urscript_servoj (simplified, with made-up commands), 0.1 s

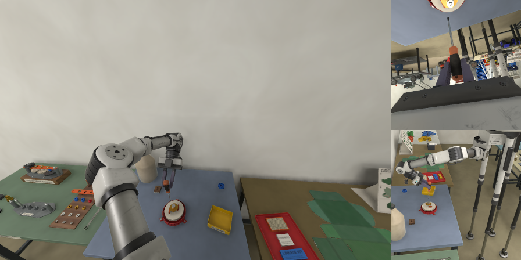R joints -43 107 119 79 -130 -115 -17, 660 125 232, -77 11 -63, -15 -99 1, 25. Torso joints 668. Base. Camera 261 -1 748, 87 -1 -49, -1 -100 0
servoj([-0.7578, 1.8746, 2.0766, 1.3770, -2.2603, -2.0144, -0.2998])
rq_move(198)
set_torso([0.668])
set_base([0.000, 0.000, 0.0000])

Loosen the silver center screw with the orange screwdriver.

servoj([-0.6904, 1.8942, 2.1665, 1.3649, -2.2536, -2.0185, -0.2000])
rq_move(255)
